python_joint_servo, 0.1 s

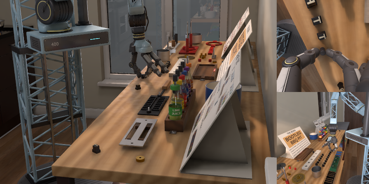R joints -22 44 45 142 -91 32 123, 257 361 25, 7 3 -100, 92 39 8, 13, tips 0 -20 176, 30 124 157, 0 17 178, -30 121 160. Torso joints 603. Base. Camera 1930 -724 546, -81 51 -30, 54 84 -3
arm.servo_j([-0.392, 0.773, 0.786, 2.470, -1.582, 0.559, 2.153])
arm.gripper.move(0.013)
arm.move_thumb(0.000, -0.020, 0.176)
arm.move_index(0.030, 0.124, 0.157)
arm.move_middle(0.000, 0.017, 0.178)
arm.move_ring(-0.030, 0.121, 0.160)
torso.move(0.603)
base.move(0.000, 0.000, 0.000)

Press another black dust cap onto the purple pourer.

arm.servo_j([-0.394, 0.774, 0.785, 2.470, -1.587, 0.560, 2.158])
arm.gripper.move(0.000)
arm.move_thumb(0.000, -0.015, 0.174)
arm.move_index(0.030, 0.122, 0.160)
arm.move_middle(0.000, 0.007, 0.174)
arm.move_ring(-0.030, 0.123, 0.158)
